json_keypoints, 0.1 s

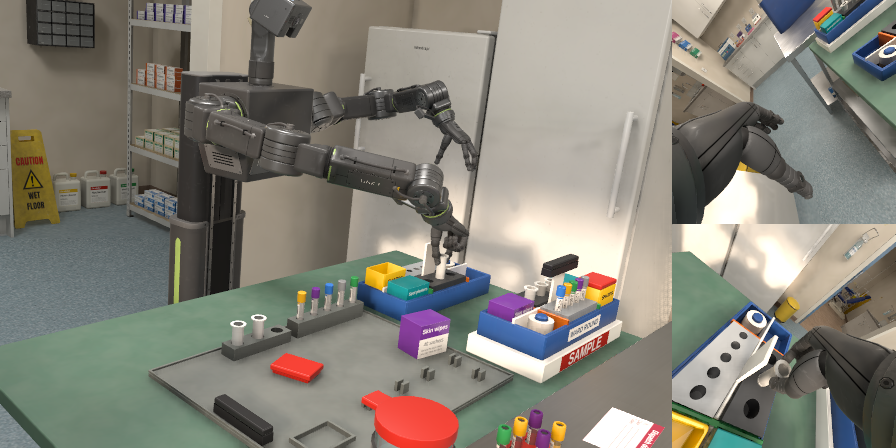R 651 -67 101, -1 4 -100, 27 96 3, 7, tips 13 24 104, 13 51 105, 6 38 53, -9 36 47, -18 35 42. L 456 359 229, 0 0 -100, -100 0 0, 81, tips 13 10 103, 18 -89 104, 3 -90 105, -11 -90 102, -24 -88 86. Base. Camera 1240 -1399 552, -53 81 -27, 82 57 9
{"right": {"points": [652.2, -71.3, 220.9, 647.8, -80.1, 100.5, 655.1, -53.7, 101.4], "thumb": [13.2, 24.4, 104.5], "index": [13.2, 51.1, 105.5], "middle": [5.9, 37.7, 53.0], "ring": [-8.6, 35.6, 46.6], "little": [-18.2, 34.7, 42.4]}, "left": {"points": [456.5, 359.5, 349.2, 406.0, 359.3, 229.3, 506.6, 359.3, 229.1], "thumb": [12.6, 10.4, 103.3], "index": [17.7, -89.1, 104.2], "middle": [3.4, -89.6, 105.2], "ring": [-10.5, -90.1, 102.1], "little": [-23.7, -87.9, 85.7]}, "base": [0.0, 0.0, 0.000]}

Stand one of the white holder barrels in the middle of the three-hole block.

{"right": {"points": [651.7, -70.9, 202.1, 648.4, -76.2, 81.8, 653.7, -56.9, 82.5], "thumb": [14.6, 36.4, 101.4], "index": [14.9, 39.9, 101.9], "middle": [5.8, 37.7, 52.9], "ring": [-8.9, 35.0, 47.2], "little": [-17.8, 34.7, 42.4]}, "left": {"points": [456.5, 359.7, 349.1, 406.0, 359.4, 229.2, 506.6, 359.5, 229.1]}}
